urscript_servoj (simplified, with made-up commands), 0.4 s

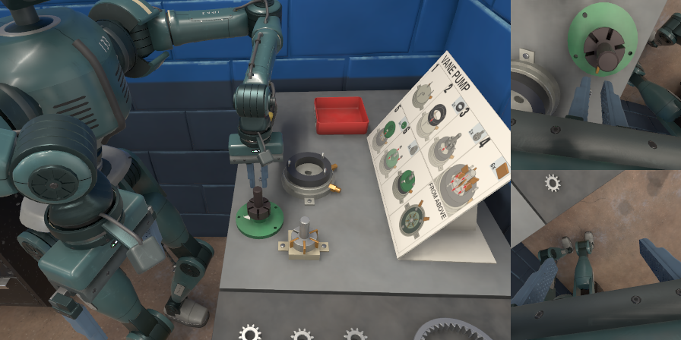R joints -25 129 31 116 -59 75 -139, 385 -287 245, 0 0 -100, 0 -100 0, 110. L joints 91 34 -101 112 87 -80 -170, 399 102 84, 0 -1 -100, -93 -37 0, 16. Torso joints 429. Base. Camera 639 -440 636, -31 69 -66, 93 37 -6
right: servoj([-0.4421, 2.2440, 0.5364, 2.0258, -1.0237, 1.3141, -2.4322])
right: rq_move(0)
left: servoj([1.5854, 0.6012, -1.7575, 1.9553, 1.5142, -1.3918, -2.9738])
left: rq_move(218)
set_torso([0.429])
set_base([0.000, 0.000, 0.0000])

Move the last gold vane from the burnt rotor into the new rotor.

right: servoj([-0.4371, 2.2449, 0.5392, 2.0220, -1.0181, 1.3214, -2.4348])
left: servoj([1.5661, 0.5820, -1.8090, 1.9380, 1.4779, -1.3385, -2.9587])
set_torso([0.426])
set_base([0.000, 0.000, -0.0001])
